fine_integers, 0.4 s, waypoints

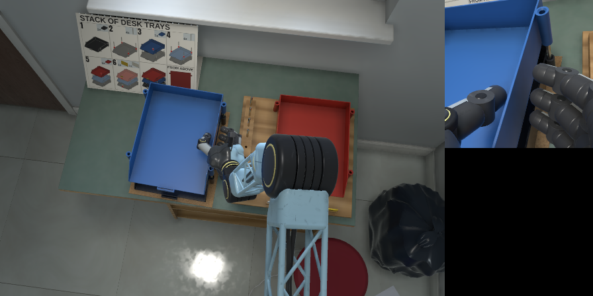R 789 288 150, 69 41 -60, 25 -91 -33, 26, tips 0 -26 176, 30 23 178, 0 23 178, -30 25 178. Camera 283 157 1522, 33 7 -94, 21 -98 0
78883,28755,14962,-24853,-1320,-11094,2578,0,-2593,17579,3034,2317,17767,0,2316,17787,-3034,2468,17776

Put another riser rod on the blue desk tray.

79019,28620,21874,-28219,-438,-13179,2640,0,-2520,17583,3034,2344,17762,0,2234,17787,-3034,2228,17774
